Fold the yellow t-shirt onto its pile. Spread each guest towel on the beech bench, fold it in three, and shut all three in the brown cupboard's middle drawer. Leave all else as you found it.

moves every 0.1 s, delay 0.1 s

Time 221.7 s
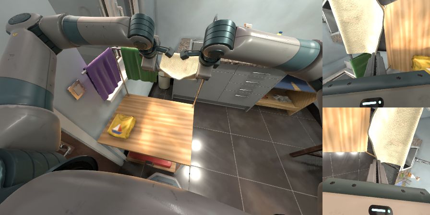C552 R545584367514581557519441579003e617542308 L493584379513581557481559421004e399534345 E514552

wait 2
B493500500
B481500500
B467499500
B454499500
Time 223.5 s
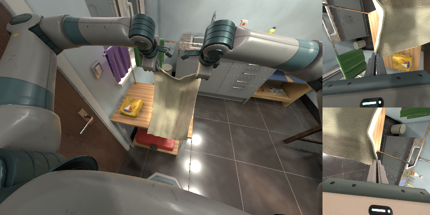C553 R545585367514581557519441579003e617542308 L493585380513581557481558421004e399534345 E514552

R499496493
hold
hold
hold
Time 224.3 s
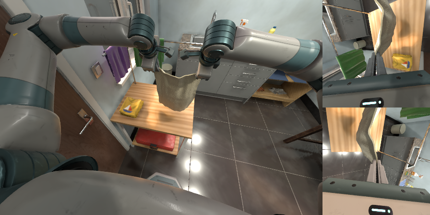C553 R545585367514581557519441579003e617542308 L493584379513581557481559421004e399534345 E514552

hold
hold
hold
hold
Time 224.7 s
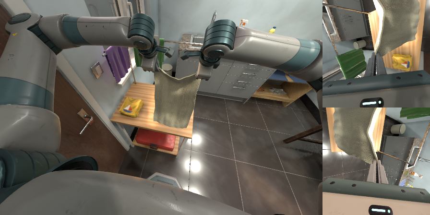C552 R545584367514581558518441578003e617542308 L493584379513581557481559421004e399534345 E514552

hold
hold
hold
hold
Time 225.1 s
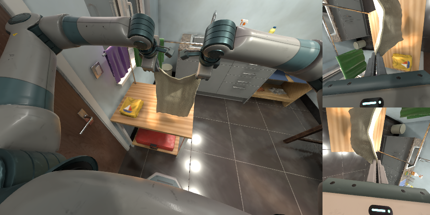C552 R545584366514581557519441578003e617542308 L493584379513581557481559421004e399534345 E514552

hold
hold
hold
hold
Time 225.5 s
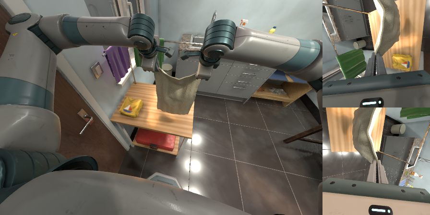C552 R545584367514581557518441578003e617542308 L493584379513581557481559421004e399534345 E514552

hold
hold
hold
hold
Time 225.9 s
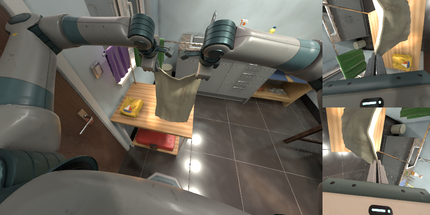C552 R545584367514581557519441578003e617542308 L493584379513581557481559421004e399534345 E514552

hold
hold
hold
hold
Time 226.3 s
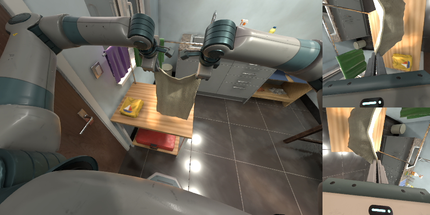C552 R545584367514581557519441578003e617542308 L493584379513581557481559421004e399534345 E514552

hold
hold
hold
hold
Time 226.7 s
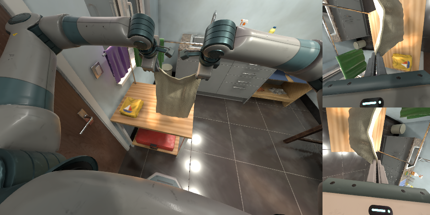C552 R545584367514581557519441578003e617542308 L493584379513581557481559421004e399534345 E514552

hold
hold
hold
hold
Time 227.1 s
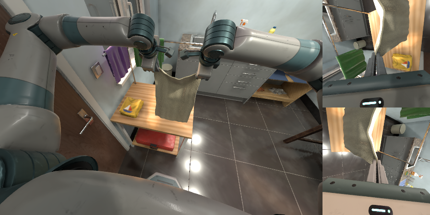C552 R545584367514581557519441578003e617542308 L493584379513581557481559421004e399534345 E514552

hold
hold
hold
hold
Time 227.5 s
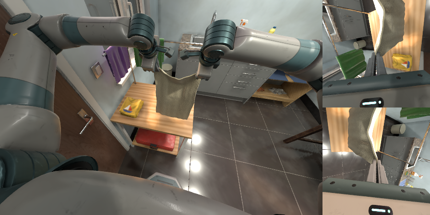C552 R545584367514581557519441578003e617542308 L493584379513581557481559421004e399534345 E514552

hold
hold
hold
hold
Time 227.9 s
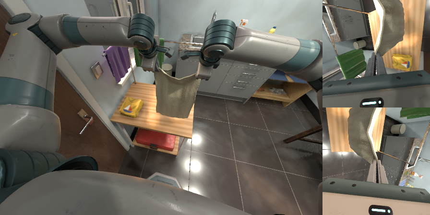C552 R545584367514581557519441578003e617542308 L493584379513581557481559421004e399534345 E514552

hold
hold
hold
hold
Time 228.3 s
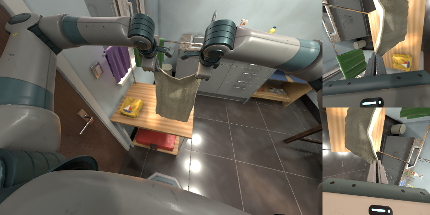C552 R545584367514581557519441578003e617542308 L493584379513581557481559421004e399534345 E514552

hold
hold
hold
hold
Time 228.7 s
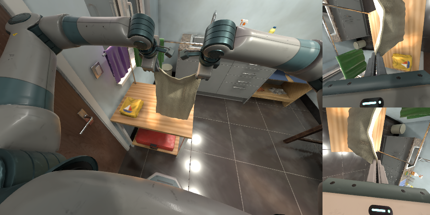C552 R545584367514581557519441578003e617542308 L493584379513581557481559421004e399534345 E514552

hold
hold
hold
hold
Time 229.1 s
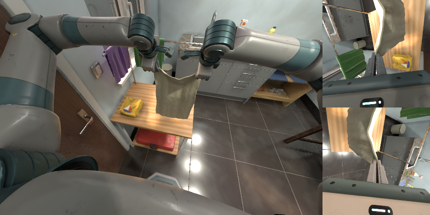C552 R545584367514581557519441578003e617542308 L493584379513581557481559421004e399534345 E514552

hold
hold
hold
hold
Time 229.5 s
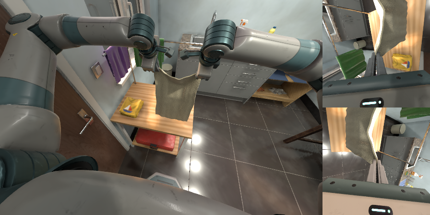C552 R545584367514581557519441578003e617542308 L493584379513581557481559421004e399534345 E514552

hold
hold
hold
hold
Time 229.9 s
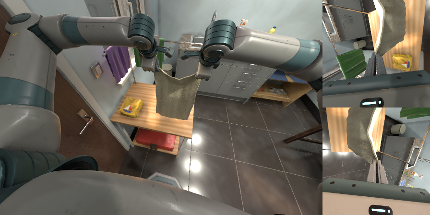C552 R545584367514581557519441578003e617542308 L493584379513581557481559421004e399534345 E514552

hold
hold
hold
hold
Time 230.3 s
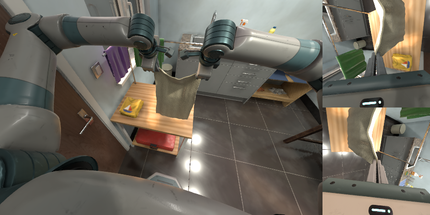C552 R545584367514581557519441578003e617542308 L493584379513581557481559421004e399534345 E514552

hold
hold
hold
hold
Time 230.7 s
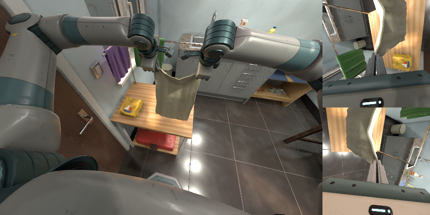C552 R545584367514581557519441578003e617542308 L493584379513581557481559421004e399534345 E514552

hold
B504500500
B512500500
B522501500
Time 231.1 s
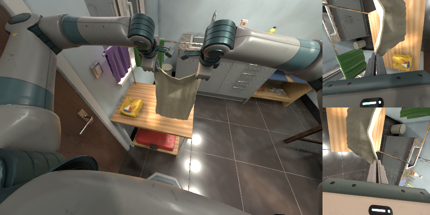C552 R545584367514580558518441578003e617542310 L493584379514581557481559422004e400534347 E514552

B530501501
B537501501
B543501501
B547502500
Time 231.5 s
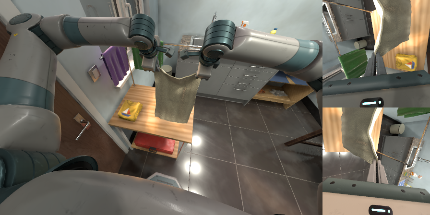C552 R545584368514581557519441578003e617543309 L493584380513581557481559421004e400534346 E514552

R500498497 L500498497 B548501500
B547501500
B544501501
B540502501
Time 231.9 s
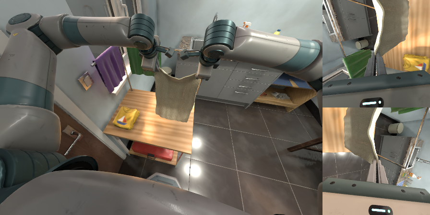C553 R545585366514581557519441579003e617542310 L493584379513581557481559421004e400534347 E514552

B534501501
B527501500
B518501500
hold
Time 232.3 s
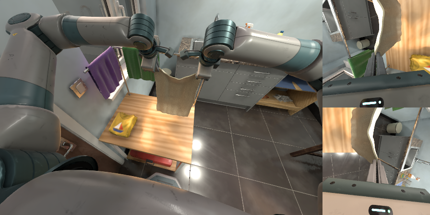C553 R545585366514581557519441579003e617542307 L493585379513581557481559421004e399533345 E514552

hold
hold
hold
hold
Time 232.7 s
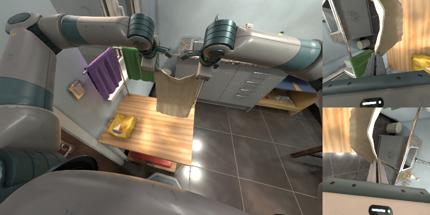C552 R545584366514580558518441578003e617542308 L493584379514581557481559422004e399533345 E514552

hold
hold
hold
hold
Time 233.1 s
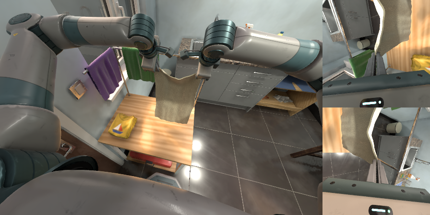C553 R545585367514581557519441579003e617542308 L493585379513581557481559421004e399534345 E514552

R500498497 L500498497
hold
hold
hold
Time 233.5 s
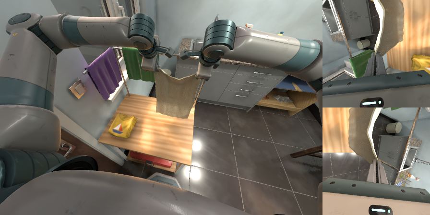C552 R545584367514581558518441578003e617542308 L493584379513581557481559421004e400534346 E514552

hold
hold
hold
hold
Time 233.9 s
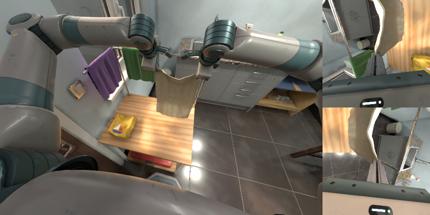C552 R545585367514581557519441579003e617542308 L493585379513581557481559421004e400534345 E514552

hold
hold
hold
hold
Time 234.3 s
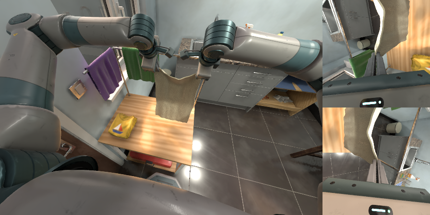C552 R545584367514581557519441578003e617542308 L493584379513581557481559421004e400534345 E514552

R501499501 L500499501
R503499504 L500499505
R504499509 L500499511501500500500
R506500514501500500500 L500500516
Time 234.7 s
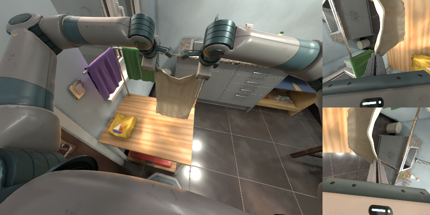C552 R546584368514581557518441579003e617542308 L493584380513581557481559421004e399534345 E514552

R507500518 L500500520
R508501520502500500500 L500501522501500499500
R508501521 L500501523502500499500
R508501521 L500501523
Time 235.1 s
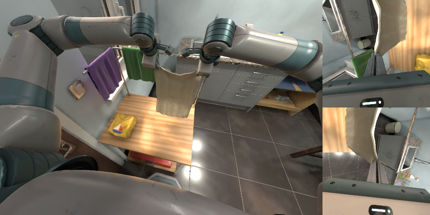C552 R547585373514580558519440578003e617543308 L493585386514580558481559422004e399535345 E514552

R508501522502501500500 L502500523
R508501522 L503500524502500500500
R507502522 L504501523
R507502523502500500500 L505502523502501499500
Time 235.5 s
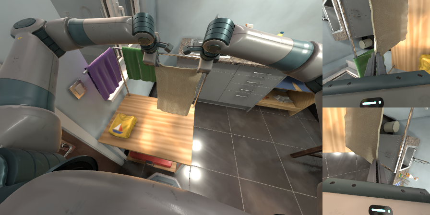C552 R550586381515579559519439577003e617545308 L493585395514579559481561423004e400537346 E514552

R507502523502500499500 L505502523502500499500
R507502523503500499500 L506503523503500499500
R507502522 L506503523503500499500e509504504
R507503522503500500500 L506503523503500499500
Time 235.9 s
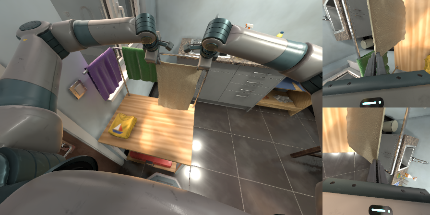C552 R552587389515578561519437576003e616546309 L495587403515578561482562424004e402539347 E514552

R506504522503500500500 L506503523503500500500
R506505523 L506504523503500500500
R506505523503500499500 L506505523503500499500
R507505523 L506506522503500499500
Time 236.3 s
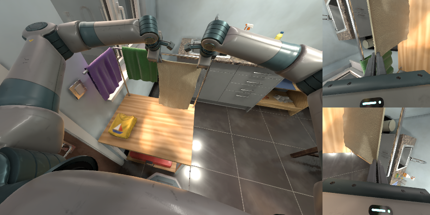C552 R554588396515577562519436574003e615548310 L497588410515576563482564426004e404540348 E514552

R506505520503500499500 L505505520
R506504517 L505504518502500500500
R505503513 L504502514502500500500
R504502509 L503502509
